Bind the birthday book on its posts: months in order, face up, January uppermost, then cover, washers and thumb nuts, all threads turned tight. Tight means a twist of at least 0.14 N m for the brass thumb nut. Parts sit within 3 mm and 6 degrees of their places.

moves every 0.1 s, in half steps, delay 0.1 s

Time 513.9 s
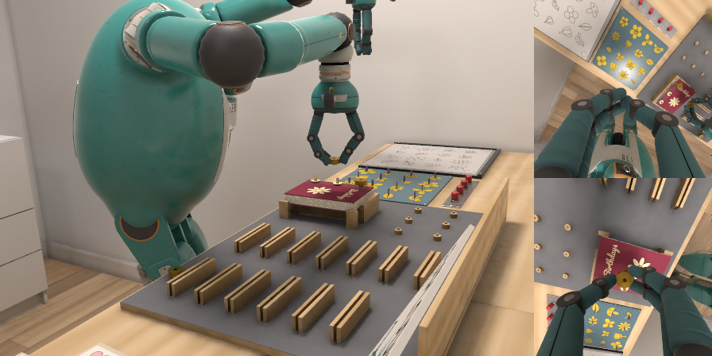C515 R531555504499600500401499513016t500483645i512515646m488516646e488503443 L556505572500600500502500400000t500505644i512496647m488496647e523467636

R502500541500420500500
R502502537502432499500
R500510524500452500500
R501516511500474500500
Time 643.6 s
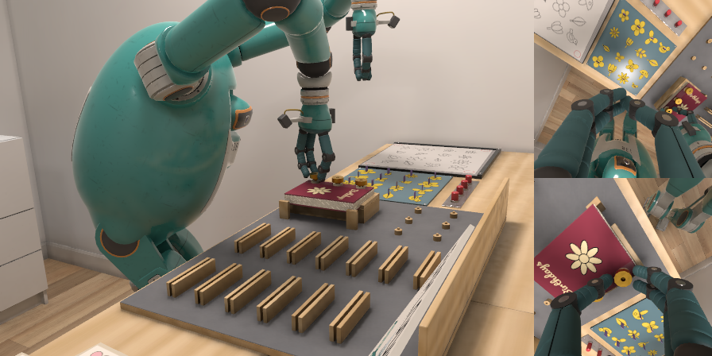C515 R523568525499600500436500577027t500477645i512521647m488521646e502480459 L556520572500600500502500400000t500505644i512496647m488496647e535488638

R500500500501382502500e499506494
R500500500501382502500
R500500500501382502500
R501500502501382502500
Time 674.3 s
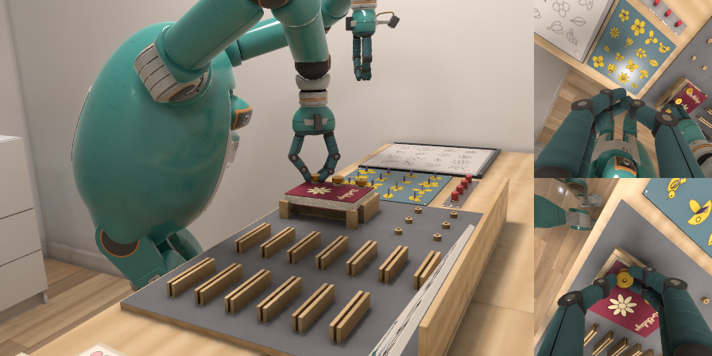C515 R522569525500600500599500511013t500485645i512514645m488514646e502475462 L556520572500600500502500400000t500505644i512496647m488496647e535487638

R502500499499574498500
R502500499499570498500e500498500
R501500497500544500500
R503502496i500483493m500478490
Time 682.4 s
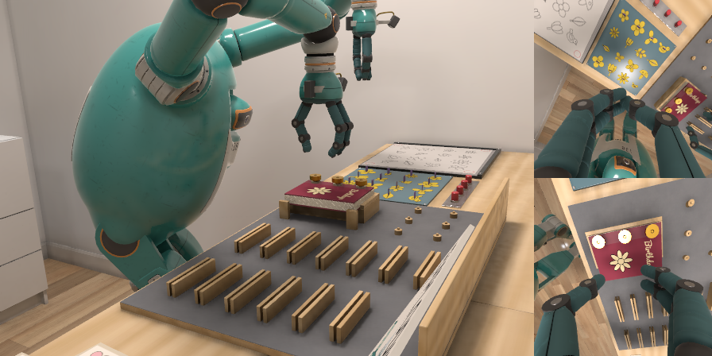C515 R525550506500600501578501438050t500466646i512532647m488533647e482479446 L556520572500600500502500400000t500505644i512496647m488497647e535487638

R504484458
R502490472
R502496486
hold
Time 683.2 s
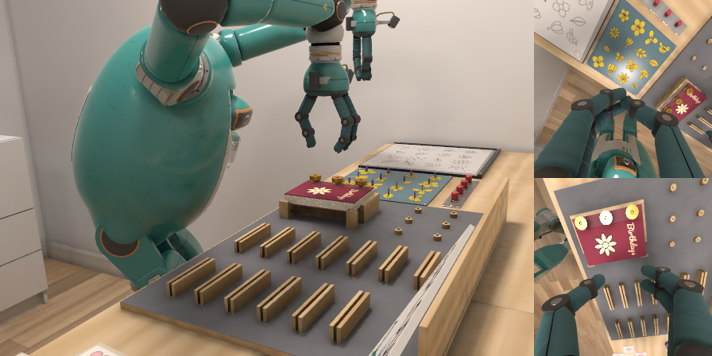C515 R526546496500600500578500438050t500466646i512533647m488533647e475483441 L556520572500600500502500400000t500505644i512496647m488496647e535488638

hold
hold
hold
hold
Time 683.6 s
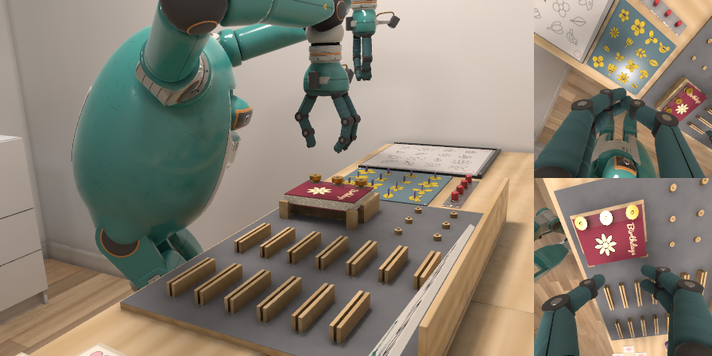C515 R526546496500600500578500438050t500466646i512533647m488533647e475483441 L556520572500600500502500400000t500505644i512496647m488497647e535487638

hold
hold
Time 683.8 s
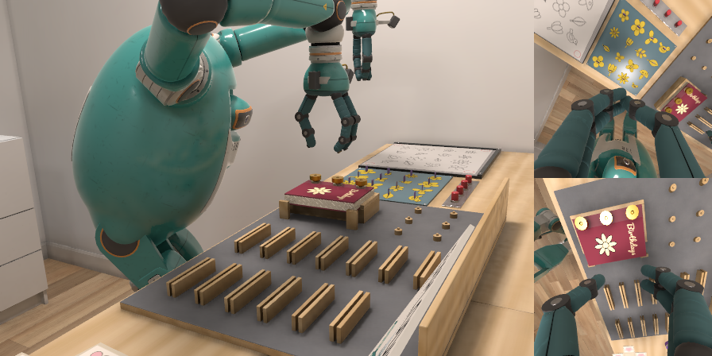C515 R526546496500600500578500438050t500466646i512533647m488533647e475483441 L556520572500600500502500400000t500505644i512496647m488496647e535487638

hold
hold
hold
hold
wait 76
done
